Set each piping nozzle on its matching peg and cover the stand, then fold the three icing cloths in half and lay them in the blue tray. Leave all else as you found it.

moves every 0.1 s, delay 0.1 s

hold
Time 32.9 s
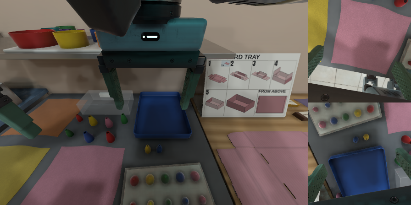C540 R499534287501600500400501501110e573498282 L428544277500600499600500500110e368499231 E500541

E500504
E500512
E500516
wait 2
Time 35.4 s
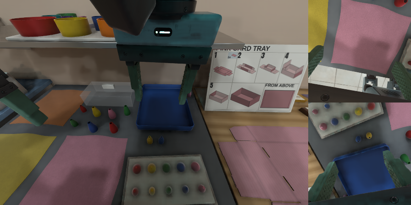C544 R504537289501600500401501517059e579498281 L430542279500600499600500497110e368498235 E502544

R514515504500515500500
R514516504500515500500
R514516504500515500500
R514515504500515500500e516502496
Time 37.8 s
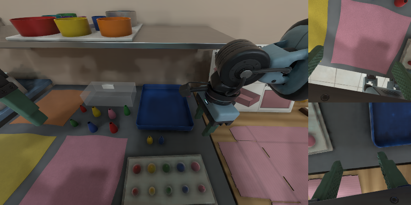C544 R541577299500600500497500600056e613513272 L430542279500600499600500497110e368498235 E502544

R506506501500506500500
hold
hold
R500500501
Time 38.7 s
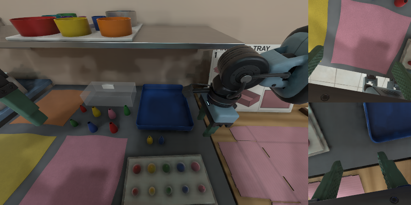C544 R543579300500600500502500600056e614514272 L430542279500600499600500497110e368498235 E502544

Re504525507
Re503526507
Re504527506
Re503528506
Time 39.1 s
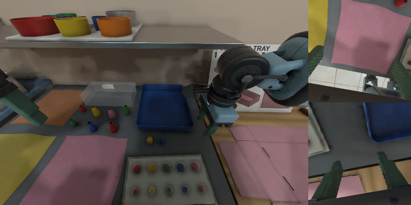C544 R543579300500600500502500600056e616525275 L430542279500600499600500497110e368498235 E502544

Re501527506
Re499527506 Le500501501
R500500500500501500500e497528506
R500500500e497528505
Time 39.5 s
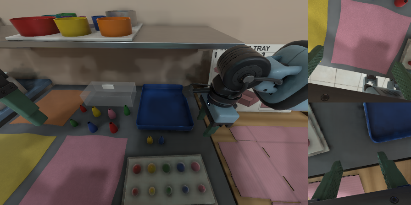C544 R543579300500600500502500600056e615538277 L430542279500600499600500497110e368498235 E502544

Re495527505
Re495524504
hold
hold
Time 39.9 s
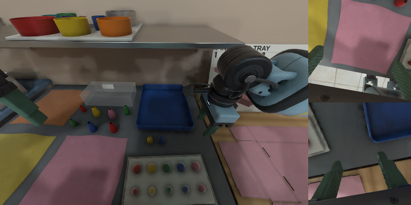C544 R543579300500600500503500600056e613547279 L430542279500600499600500497110e368498235 E502544

hold
R497501504502499498488
R495502510505499497500e494494505
R494503515508499495500e490487507
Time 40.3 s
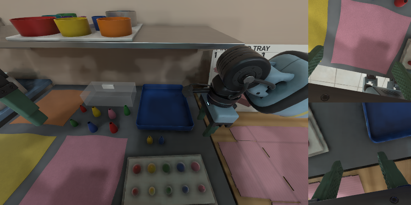C544 R542579301502600502502498600050e612546280 L430542279500600499600500497110e368498235 E502544

R493504519510498493500e487484509
R492504522511497492500e484482510
R492503525512497491500e485478509
R493503526512498491500e485478508
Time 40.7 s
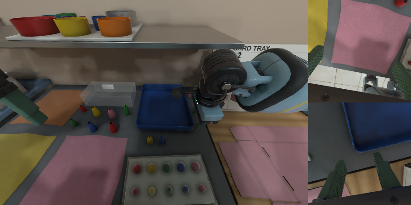C544 R539581310512598518498483598044e605537284 L430542279500600499600500497110e368498235 E502544

R494503526512498492500e484480507
R495502527512497492500e483484507
R496502527513497491500e483489507
R497502528513498491500e484494507
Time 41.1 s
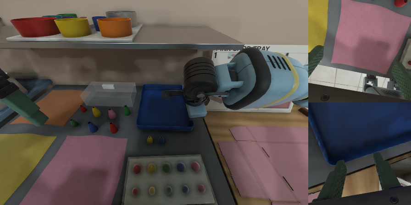C544 R537582322524590536491466593044e598531287 L430543279500600499600500497110e368499235 E502544

R498500528512498491500
R500500528510498491500
R502501527507498492500
R502501527502500492500
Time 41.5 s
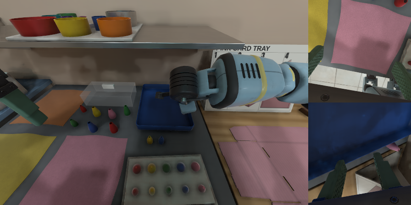C544 R536583335535579550482453586044e591530290 L430542279500600499600500497110e368498235 E502544

R503502527499502492500
R503502527497502491500
R503502528496502491500
R503501529496502492500
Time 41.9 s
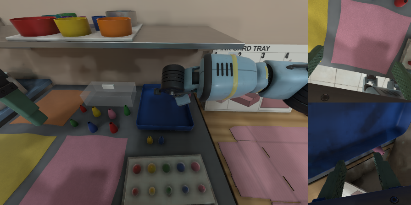C544 R538583347546575548478458588044e582530293 L430542279500600499600500497110e368498235 E502544

R505501529497501492500
R505501526497501492500
R505500523497502493500
R504500518498501495500
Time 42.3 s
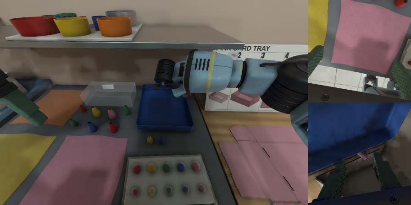C544 R540584359556571542476466591044e571531295 L430542279500600499600500497110e368498235 E502544

R503500513499500497500
R501499506
hold
R500500500
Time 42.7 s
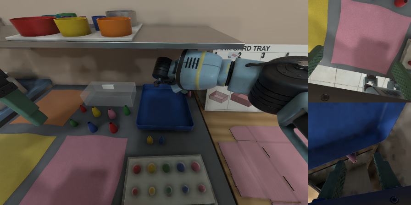C544 R541584364559570540475468591044e569532295 L430542279500600499600500497110e368498235 E502544

hold
hold
hold
R502500500499502499500
R505501501497503499500
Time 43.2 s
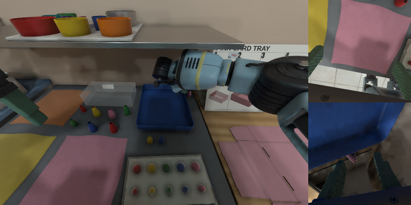C544 R541584364560570540476468592044e568532295 L430542279500600499600500497110e368498235 E502544

R508502502495504499500
R510503501494505498500
R510504501494505498500
R510504501493506498500
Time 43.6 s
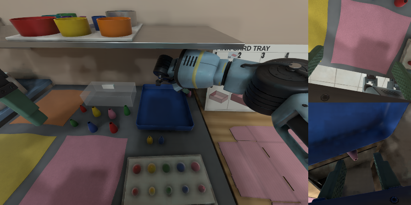C544 R545585364564571529482477596044e565534296 L430542279500600499600500497110e368498235 E502544

R509505501493506499500
R507506501493506501500
R506507500493506503500
R505508500494506504500
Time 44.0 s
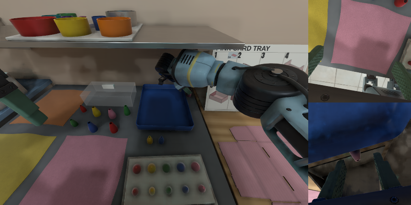C544 R549587365565574515491487599044e560537296 L430542279500600499600500497110e368498235 E502544

R504509500494505504500
R504510499494505504500
R504510499495504506500
R503509500496503508500
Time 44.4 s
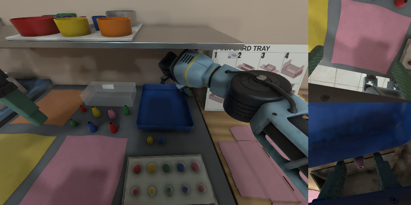C544 R550591364560580504500496600044e556540296 L430542279500600499600500497110e368498235 E502544

R503509500497502508500
R502508500498502507500
R501506500499501505500
R500504500499500504500
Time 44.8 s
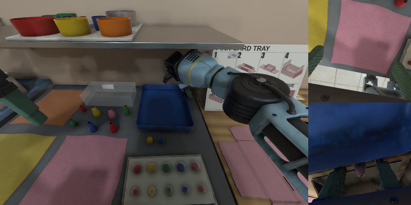C544 R551595364552586499503499600044e558542296 L430542279500600499600500497110e368498235 E502544

R500502500
hold
hold
R501500500500501500495
hold
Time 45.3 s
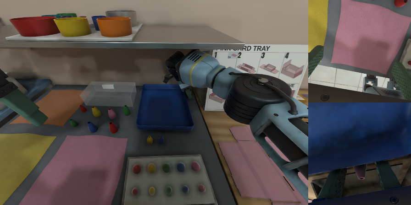C544 R551595364550587499503500600044e558542296 L430542279500600499600500497110e368498235 E502544

R500500500500500500495
hold
R500500500500500500495
hold
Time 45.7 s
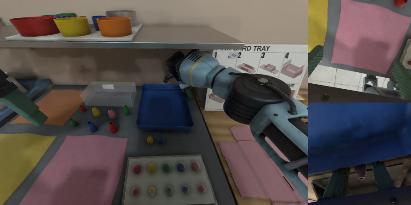C544 R552595364550587498503500600030e558542296 L430542279500600499600500497110e368498235 E502544

R500500500500500500495
hold
R500500500500500500495
hold
